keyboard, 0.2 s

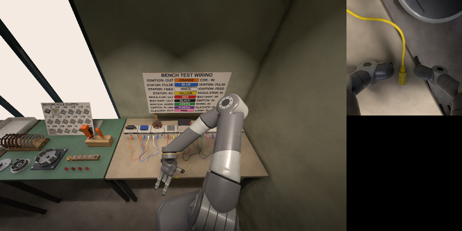R -24 898 354, -1 100 -3, -49 -4 -87, 28, tips 0 -27 158, 30 124 157, 0 24 160, -30 122 159. Base. Camera 906, 0 68 73, 100 0 0

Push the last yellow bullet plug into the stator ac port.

> d1 f4 w1 x7 thumb 0 1 0 middle 0 -3 0
